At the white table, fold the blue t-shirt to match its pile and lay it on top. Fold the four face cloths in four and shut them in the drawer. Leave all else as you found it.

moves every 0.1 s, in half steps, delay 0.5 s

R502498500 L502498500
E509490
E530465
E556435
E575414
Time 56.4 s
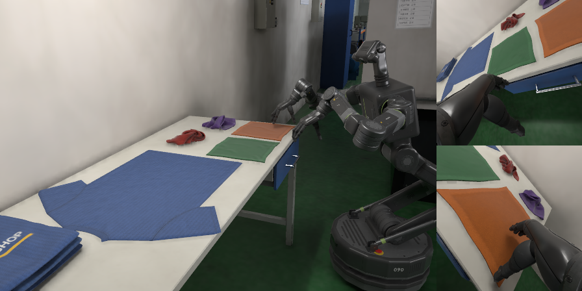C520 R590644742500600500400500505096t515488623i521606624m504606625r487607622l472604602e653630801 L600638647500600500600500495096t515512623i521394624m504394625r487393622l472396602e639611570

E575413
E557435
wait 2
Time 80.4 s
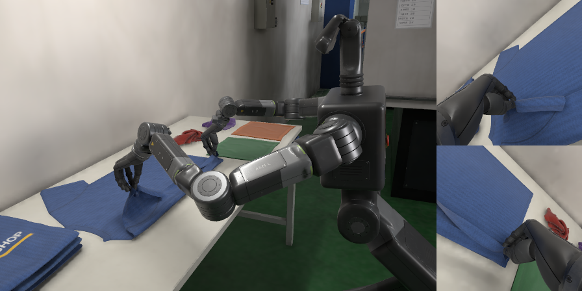C520 R489643621515599493410517540000t514540624i522551626m503551625r487547622l472549609e582599632 L425631517497600502591504458000t515459625i523448626m504449626r488453622l473451609e494604443

R493508505498500495500 L471534513
R496506502498500496500 L480524509
R500502500 L491510504
L498502501501500502500
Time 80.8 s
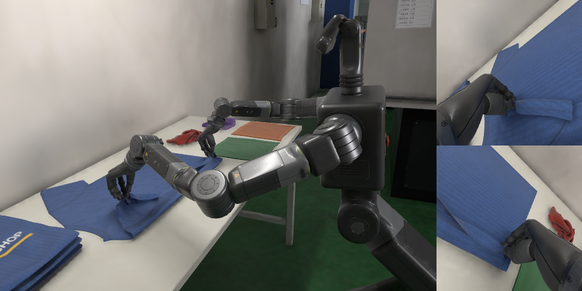C520 R487646622520598491411522540000t514540624i522551626m503551625r487547622l472549609e578599629 L416641521494600503591506458000t515459625i523448626m504449626r488453622l473451609e494606450

hold
hold
hold
hold
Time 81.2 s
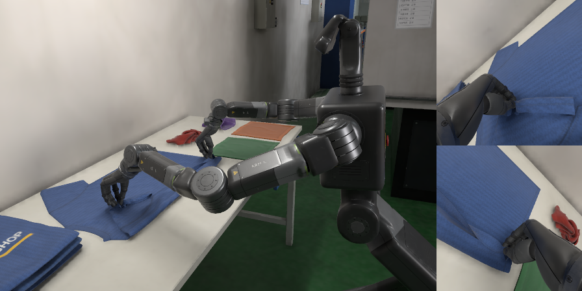C520 R485648622523597489412526540000t514540624i522551626m503551625r487547622l472549609e575599628 L410648524493600503591508458000t515459625i523448626m504449626r488453622l473451609e494607458

hold
R500498500t506537479i497478489m502490494l500501500 L500498500t506458476i496525488m501512493r500499500l499500500
R496498502t504524488i498489494m501498497r499506500l499505500 L496498502501500502500t503473487i497514494m501504496r499493500l499494500
R495498502501500502500t501500498i499506499m500510500r499518502l500512501 L495496502t500499497i498496499m499490499r499482502l498488501
R495496502502500504500t501487501i500515500m499515501r499518500l499521501 L496496502t497515499i499489499m498486499r500482500l500482500
R496496502t501483501i500516499m500515500r501513500l500516500 L496496502501500502500t498518500i499484500m499485500r501487500
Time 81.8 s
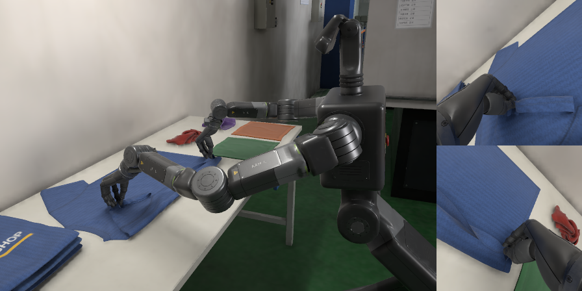C520 R485648623523597489412526540000t514540624i522551626m503551625r487547622l472549609e575599628 L410648524493600504590508458000t515459625i523448626m504449626r488453622l473451609e494607458

R496496500503500503500t501485502m500509500r501506498l501508499 L496496502t499517501i500487499m499490500r501494499l501493499
R496498500t500494501i500504500m500503500r501503499l501503499 L496496502501498502500t500507500i500495499m499496500l501496500
R496498500502500504500t500499500 L496496502t500501500i500501499m500499500
R496496502t500501500 L496496502m500501500l500498500
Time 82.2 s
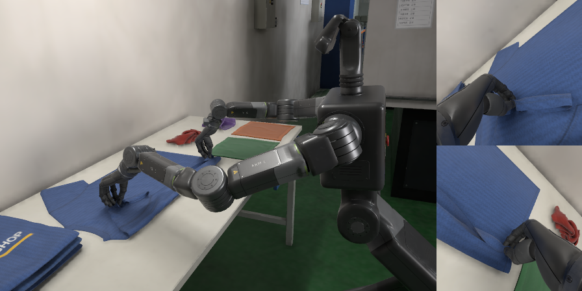C520 R484648623523597489412525540000t514541622i521555625m504557625r486558623l472557610e574599627 L409648524492600504590509458000t516458624i521444626m505444625r487442623l471442610e494607459

R495496502502502504500i500499500 L496496502499500503500t500499500
R491496504502500505500 L493496503502500504500
R487498506503500507500 L486498504503500507500
R480496509504500509500 L480496509505500511500
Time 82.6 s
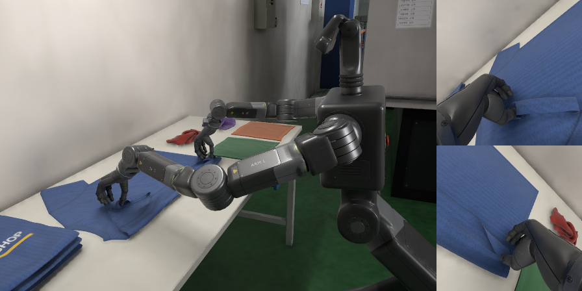C520 R483648624521597491411522540028t515525625i521568625m504568625r488568621l472570609e574599627 L408648525491599504591510459028t515475624i521432625m504432625r488432622l473431610e494607461

R474496511506500513500 L477494512506500513500
R471492513507500516500 L476488511505500511500
R473486512507500516500 L481484506505500511500
R478476510506500513500 L489476505
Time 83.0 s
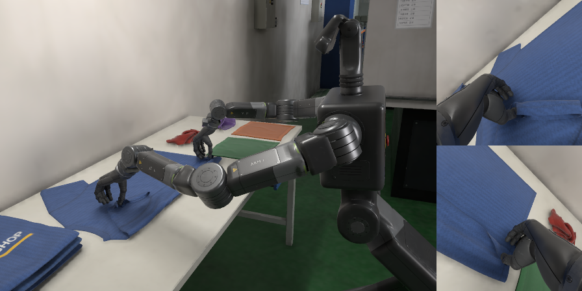C520 R481647625517598492411519541027t515526625i521568625m504568625r488568621l472570609e573599627 L405647525488599505590513459027t515474624i521433625m504433625r488432622l472430609e493606462

R484468507505500511500 L495470502502500505500
R491462504506500508500 L498462501502500504500
R495462502 L500464500
R498466501502500504500 L502468499501500502500
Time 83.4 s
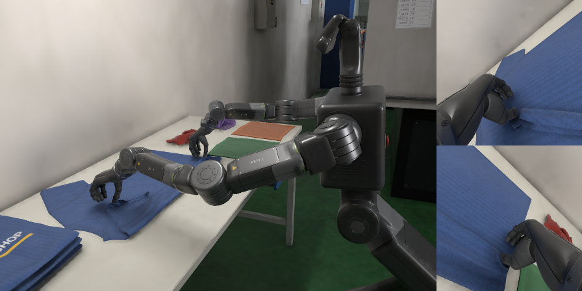C520 R475647627509600496409510541027t515526625i521568625m504568625r488568621l472570609e572600626 L401646528482598508589520459027t515474624i521433625m504433625r488432622l472430609e493606465

R500476500 L502478499
R502486499
L502492499
hold
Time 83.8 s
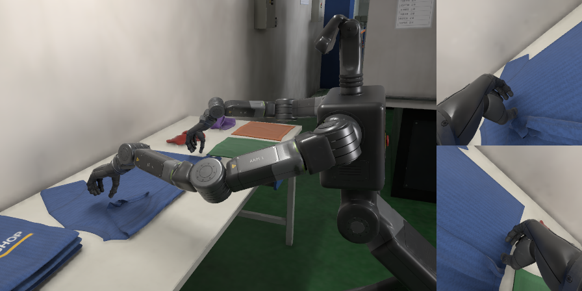C520 R471640629502600500409502541027t515526625i521568625m504568625r488568621l472570609e572597626 L399639529478597510588524460027t515474624i521433625m504433625r488432622l472430609e493603465

R502496499
hold
hold
hold
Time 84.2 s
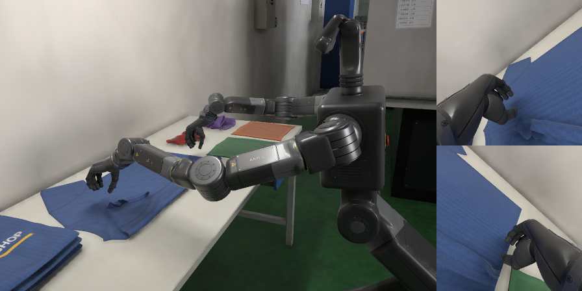C520 R471637629501600500409501541027t515526625i521568625m504568625r488568621l472570609e572596627 L399637529478597510588524460027t515474624i521433625m504433625r488432622l472430609e492602465

R502496499 L503498497
hold
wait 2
R505498496 L515496495499506498500
R508498492501500502500 L531498491498512495500e499502472
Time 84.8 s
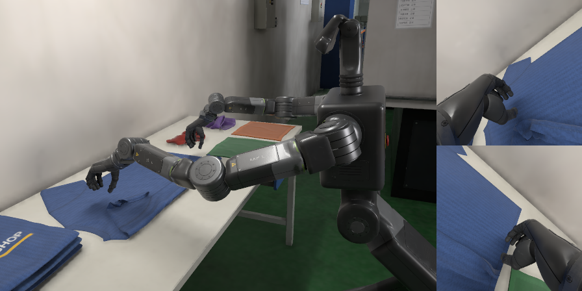C520 R471637629501600500409501541027t515526625i521568625m504568625r488568621l472570609e572596627 L399636529478597510588524460027t515474624i521433625m504433625r488432622l472430609e492602465

R514498487 L545500484496516491500
R518498481 L555502482494520487500
R521500478 L561506480491524484500
R523502477 L559508480491524484500
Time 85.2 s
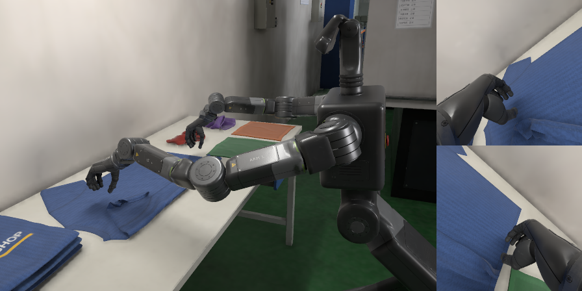C520 R471637629501600500409501541027t515526625i521568625m504568625r488568621l472570609e572596627 L399637528478597510588524460027t515474624i521433625m504433625r488432622l472430609e492603464

R525504473 L557512481488522483500
R526504469 L553514481488522483500
R528506465 L548520481486520484500
R530508465 L543530483486518484500
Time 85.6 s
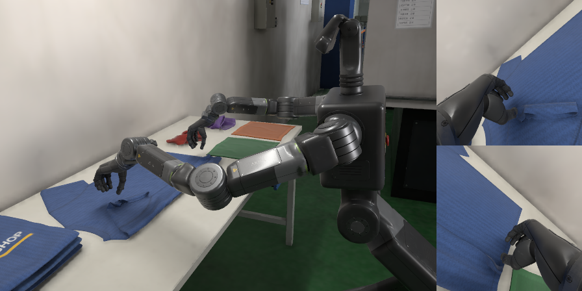C520 R474637626500600500409500541027t515526625i521568625m504568625r488568621l472570609e574597628 L409637526485599509584517448027t515474624i521433625m504433625r488432622l472430609e493604456

R527510466 L526534490491510489500
R518510477 L508532499496504495500
R510506487 L497520508
L492506512
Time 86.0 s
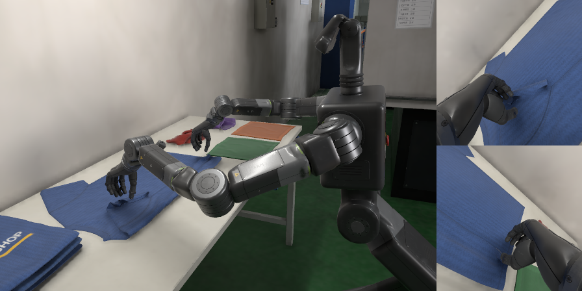C520 R479638620500600500409500541027t515526625i521568625m504568625r488568621l472570609e578598630 L421641521499600501575501433027t515474624i521433625m504433625r488432622l472430609e494606449

L486498517
L480496520
L477498523
L477498523
